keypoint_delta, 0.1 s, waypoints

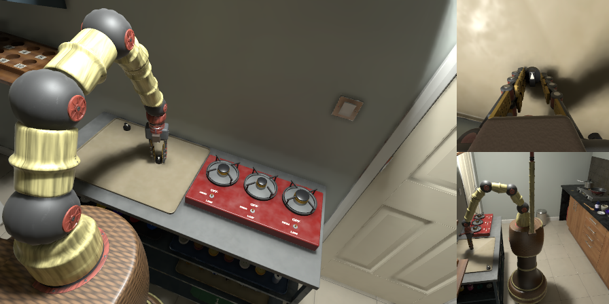R -201 874 861, 0 100 1, -100 0 -7, 32. Base. Camera 912, 10 68 73, 99 -14 0

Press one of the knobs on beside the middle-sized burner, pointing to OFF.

R499500500471500498534501503 B500500500
